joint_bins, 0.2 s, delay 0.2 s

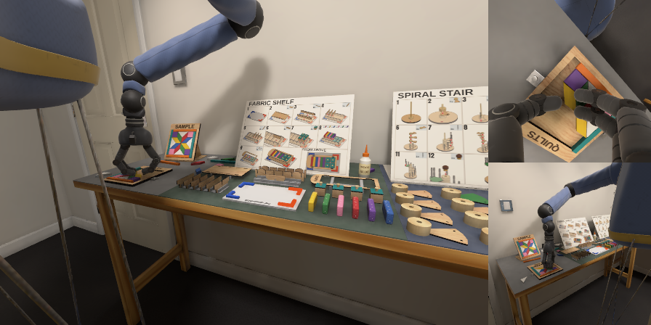R joints 83 23 -114 116 -63 -16 74, 548 6 21, -3 10 -99, -27 96 11, 19, tips 0 -24 160, 15 16 160, -15 18 160. Torso joints 785. Camera -227 -426 254, 96 4 -26, 2 -100 -5

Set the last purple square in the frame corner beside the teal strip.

133 147 127 141 125 129 150 62 128 129 128 128 128 128 128 128 128 128
